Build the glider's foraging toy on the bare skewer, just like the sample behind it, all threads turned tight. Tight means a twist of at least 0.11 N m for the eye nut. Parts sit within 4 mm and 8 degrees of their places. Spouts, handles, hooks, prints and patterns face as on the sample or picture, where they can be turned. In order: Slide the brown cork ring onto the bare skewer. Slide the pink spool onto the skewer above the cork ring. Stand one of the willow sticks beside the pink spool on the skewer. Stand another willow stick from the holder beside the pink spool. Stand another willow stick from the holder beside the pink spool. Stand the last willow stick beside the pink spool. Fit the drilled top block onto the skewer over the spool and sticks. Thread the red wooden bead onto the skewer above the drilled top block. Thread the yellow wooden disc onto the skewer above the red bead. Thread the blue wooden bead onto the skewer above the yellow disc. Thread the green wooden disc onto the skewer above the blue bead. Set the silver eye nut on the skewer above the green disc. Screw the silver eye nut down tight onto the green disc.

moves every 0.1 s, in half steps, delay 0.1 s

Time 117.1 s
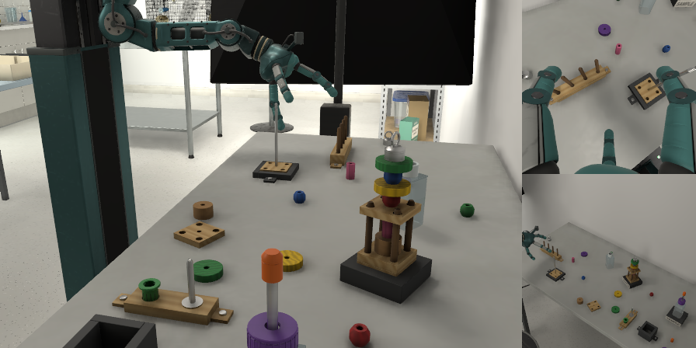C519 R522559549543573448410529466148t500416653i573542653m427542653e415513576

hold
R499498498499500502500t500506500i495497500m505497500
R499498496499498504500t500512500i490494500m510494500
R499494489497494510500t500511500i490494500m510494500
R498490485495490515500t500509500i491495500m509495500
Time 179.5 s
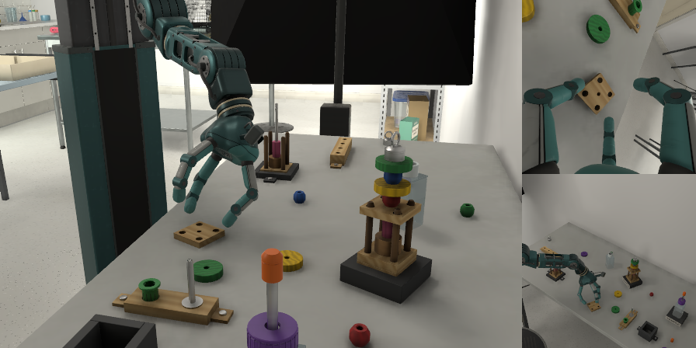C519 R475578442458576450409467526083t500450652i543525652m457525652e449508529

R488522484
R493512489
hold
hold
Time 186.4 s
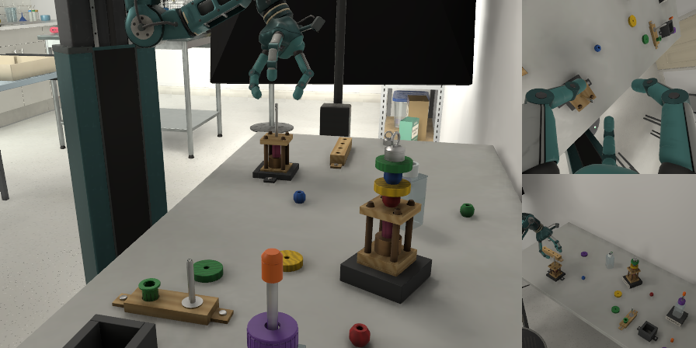C519 R508541517489577437408468478078t500453652i541523652m459524652e437514557

R559508514502462501500
R565514514501460502500
R565514514502462501500
R557514513504466501500
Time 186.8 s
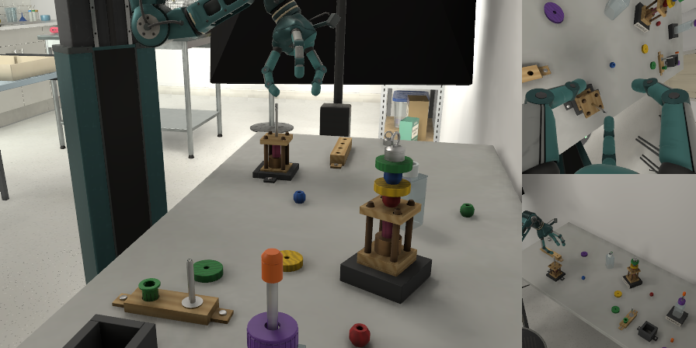C519 R519542519505577437418467453078t500453652i541523652m459524652e441514556

R547512510504470499500
R534508506502478501500
R520504504500488500500
R510502503500494500500
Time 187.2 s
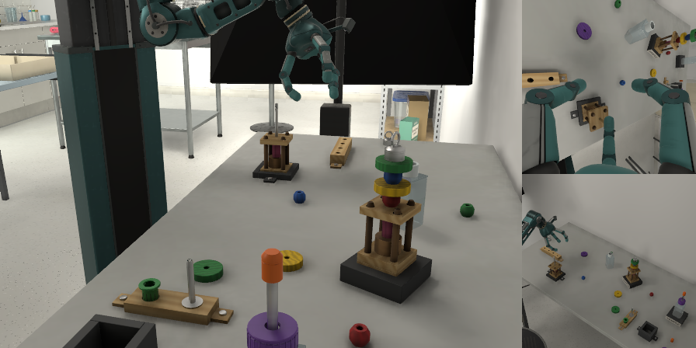C519 R530544521517578441430468437078t500453652i541523652m459524652e445513555

hold
hold
hold
B500500497
B500500487
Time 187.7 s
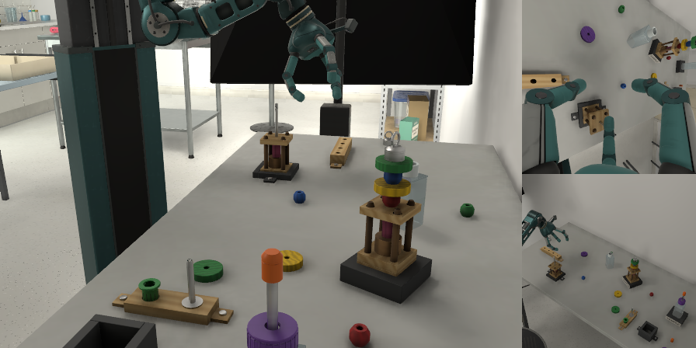C519 R531544522519578441431468435078t500453652i541523652m459524652e446513555

B500500472
R499500498 B500500456
B500500444
B500500434
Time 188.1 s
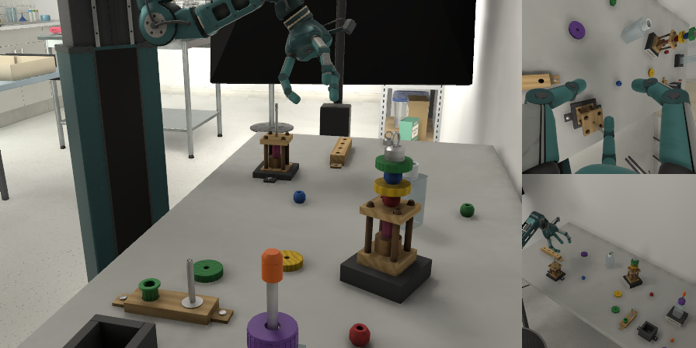C519 R528544514515578440427468440078t500453652i541523652m459524652e445513553

B500500427
R498500499 B500500424
B500500422
B500500425
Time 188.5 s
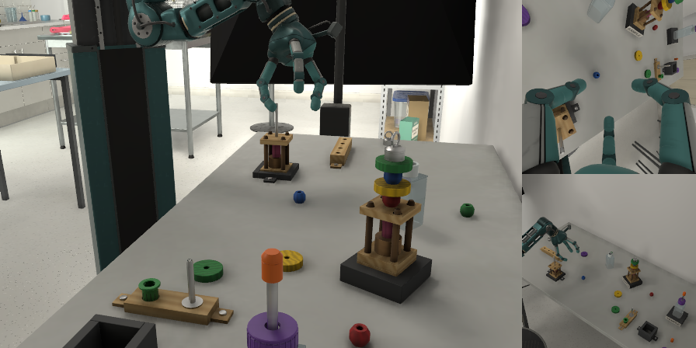C519 R513544493503579438416468456078t500453652i541523652m459524652e440513548

B500500430
B500500440
B500500451
R502498501 B500500465
